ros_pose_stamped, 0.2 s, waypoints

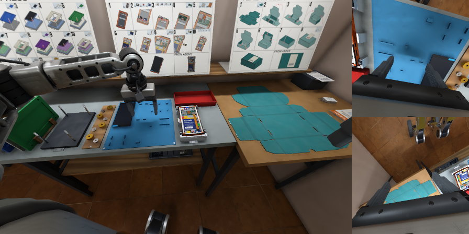R 295 -260 246, 0 0 -100, 0 100 0, 110. L 449 246 59, 1 -1 -100, -34 94 -1, 84. Base. Head 15 45. Camera 119 21 407, 68 18 -71, 26 -97 0
right_pose: {position: {x: 0.2950, y: -0.2600, z: 0.2464}, orientation: {x: 0.000, y: -1.000, z: -0.001, w: 0.000}}
right_gripper: {position: 0.1100}
left_pose: {position: {x: 0.4491, y: 0.2455, z: 0.0585}, orientation: {x: -0.172, y: 0.985, z: -0.003, w: 0.003}}
left_gripper: {position: 0.0843}
base: {forward: 0.0000, left: 0.0000, turn_left: 0.000}
head: {pan: 0.261, tilt: 0.786}

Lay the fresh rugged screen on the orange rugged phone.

right_pose: {position: {x: 0.2953, y: -0.2598, z: 0.2464}, orientation: {x: 0.000, y: -1.000, z: 0.000, w: 0.000}}
left_pose: {position: {x: 0.4560, y: 0.2960, z: 0.0580}, orientation: {x: -0.172, y: 0.985, z: -0.001, w: 0.002}}
